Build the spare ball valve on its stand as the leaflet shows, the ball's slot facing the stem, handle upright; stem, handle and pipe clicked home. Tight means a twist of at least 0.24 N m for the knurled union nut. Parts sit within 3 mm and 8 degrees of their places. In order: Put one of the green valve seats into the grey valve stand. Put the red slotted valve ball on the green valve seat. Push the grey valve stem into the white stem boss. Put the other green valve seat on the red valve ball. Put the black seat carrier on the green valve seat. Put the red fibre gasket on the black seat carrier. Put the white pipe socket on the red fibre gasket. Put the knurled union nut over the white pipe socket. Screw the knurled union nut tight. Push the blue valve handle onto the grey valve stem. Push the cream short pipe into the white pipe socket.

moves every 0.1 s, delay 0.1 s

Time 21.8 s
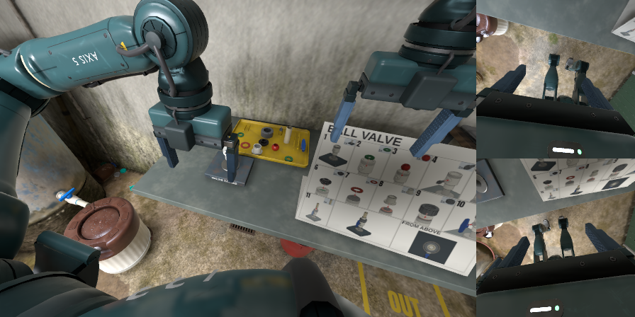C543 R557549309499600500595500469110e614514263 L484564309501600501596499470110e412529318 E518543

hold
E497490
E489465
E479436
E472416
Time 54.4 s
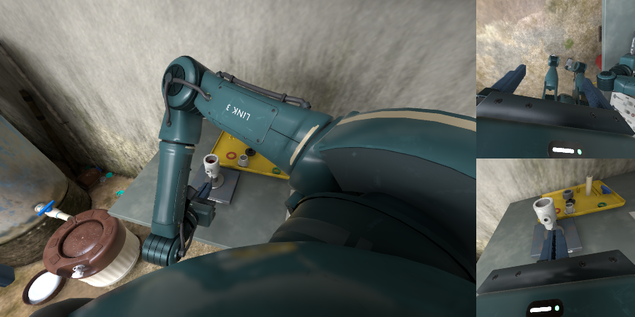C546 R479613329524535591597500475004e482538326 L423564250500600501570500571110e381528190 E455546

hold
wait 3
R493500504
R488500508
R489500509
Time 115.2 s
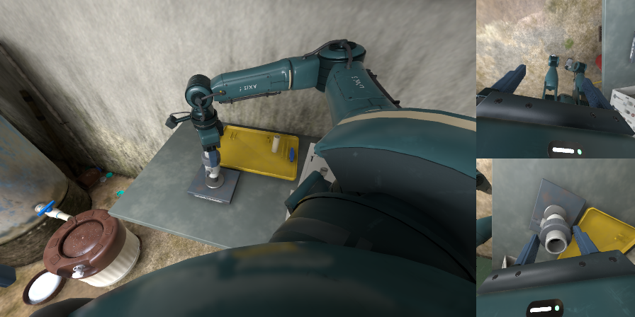C546 R479605350500600501463499593066e553537350 L423565250500600501570500571110e381528190 E455546

R500500500500456500500
R501500500500446500500
R501500500500442499500e500499500
R501500500500441499500
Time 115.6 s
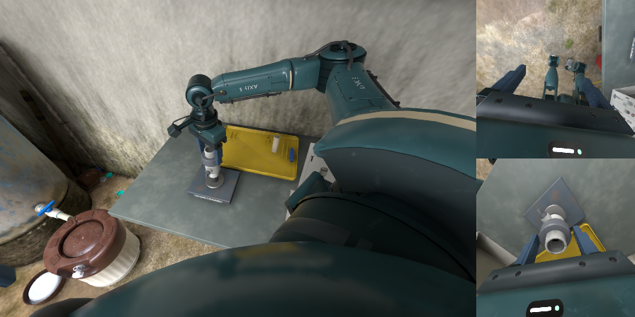C546 R479605350499600501414499551066e554538349 L423565250500600501570500571110e381528190 E455546

R500500500500440500500
R500501500500440500500
R500500500500441500500e501498500 Le501500500
R500500500500440500500
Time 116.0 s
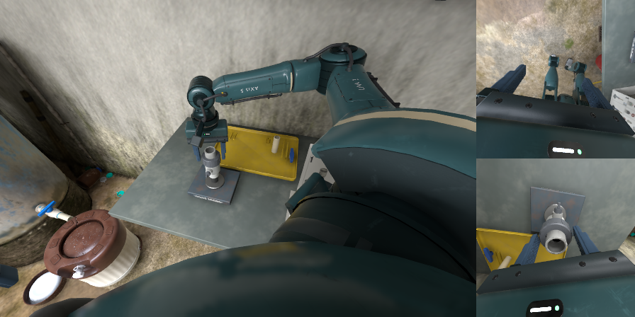C546 R479606350499600501405499468066e554538349 L423565250500600501570500571110e381528190 E455546

R500499500500441500500
R500499501500440500500
R500500501500440500500e500498500
R500500500500441500500
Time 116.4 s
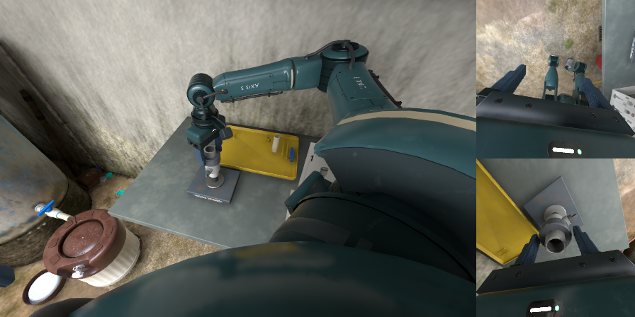C546 R479605350499600500462499408066e554537349 L423564250500600501570499571110e381527190 E455546

R500500500500441500500
R500500500500441500500
R500500500500440500500
R500500500500442500500e498498500
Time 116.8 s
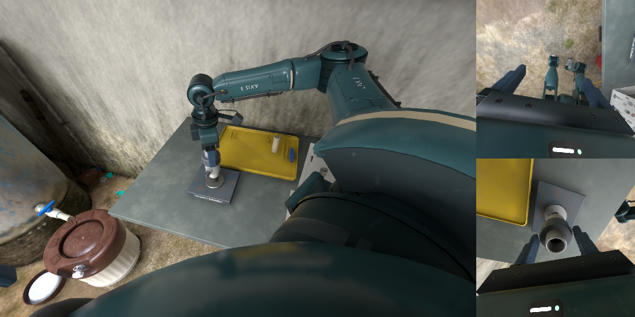C546 R479605350499600499544500410066e554538349 L423565250500600501570500571110e381527190 E455546

R500500500500450499500
R500500500500461499500
R500500500499477500500
hold
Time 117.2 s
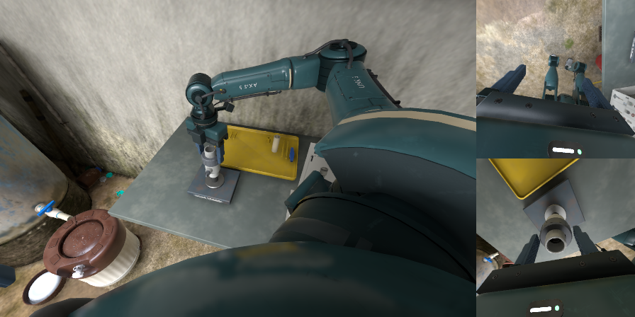C546 R479605350500600499590499456066e553537349 L423564250500600501570500571110e381527190 E455546

R500500500500499500500
hold
R500500500500500500460
R500500500500500500460
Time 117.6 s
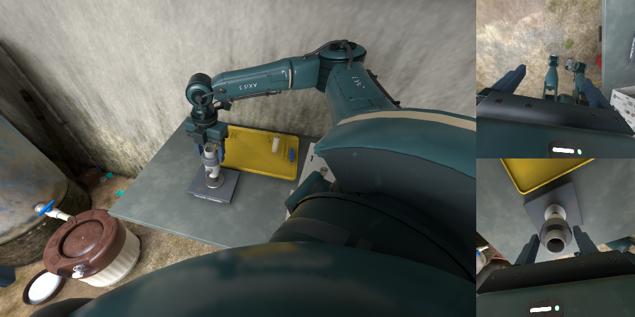C546 R479605350500600499591499459066e553537349 L423564250500600501570499571110e381527190 E455546

R500500500500501500460
R499500501500501500490
R499500501500500500490
R500500501500500500490
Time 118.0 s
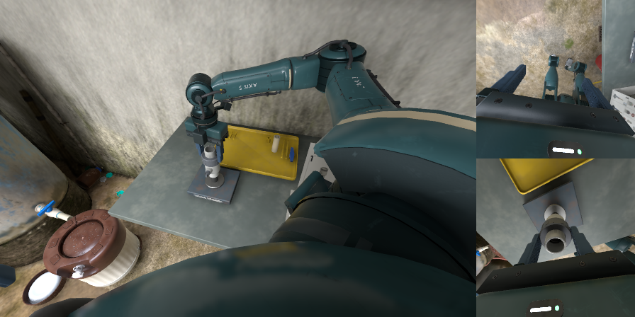C546 R479605350500600498591499458057e553538350 L423564251500600501570500571110e381527190 E455546

hold
hold
R499500500500502500500
R499500500500513500500
R500500500500527500500
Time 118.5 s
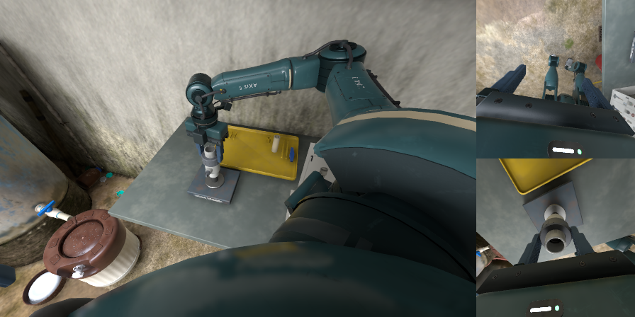C546 R479605350500600498588499452057e553538350 L423564250500600501570500571110e381527190 E455546

R500500500500541500500
R500500500500551500500e500498500
R500500500500554500500 Le500501501
R499500500500556500500e500499500
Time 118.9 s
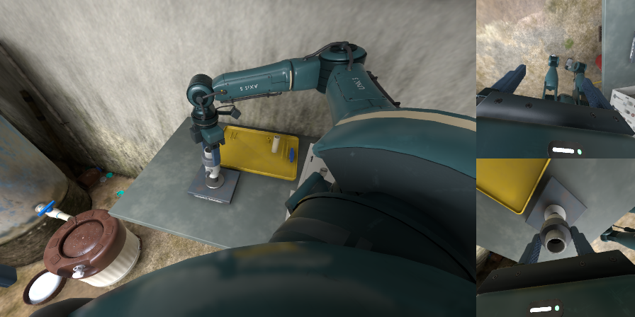C546 R479606350499600498539499408057e554538349 L423565251500600501570500571110e381528190 E455546

R499500500500555500500
R499500500501556500500
R499500500501555500500e500498500 Le501500500
R499500500501556500500
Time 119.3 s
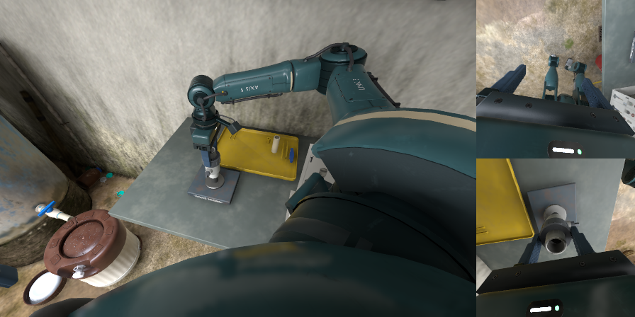C546 R479606350499600499462499408057e554538349 L423565250500600501570500571110e381527190 E455546

R499500500501556500500
R499500500501555500500
R499500500501556500500e500497500
R499500500500556500500
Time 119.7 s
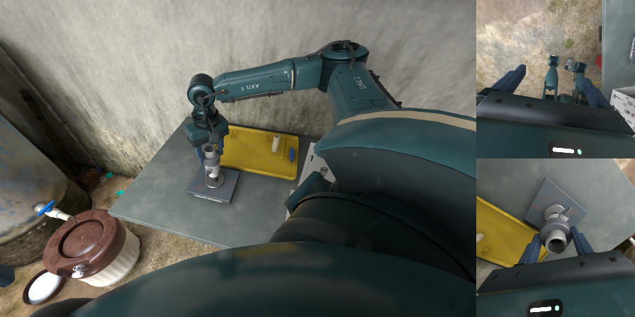C546 R479605350498600500407499463057e554537349 L423564250500600501570500571110e381527190 E455546

R499500500500556500500
R499500500500554500500
R499500500500547500500
R499500500500537500500
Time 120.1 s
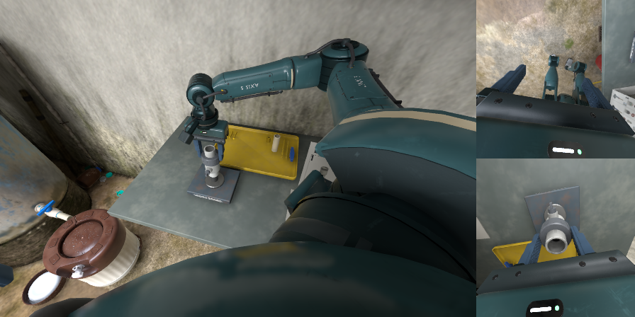C546 R479605350499600501407499536057e554537349 L423564250500600501570500571110e381527190 E455546

R499500500500522500500
hold
hold
hold
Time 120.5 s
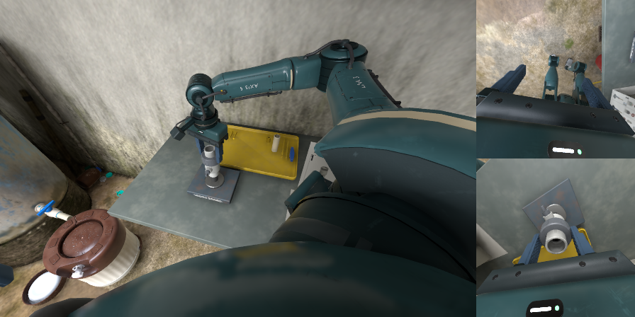C546 R479605350499600501415499552057e554537349 L423564250500600501570500571110e381527190 E455546

R499500500500512500500
R499500500500520500500e499496500
R499500500500517500500
hold
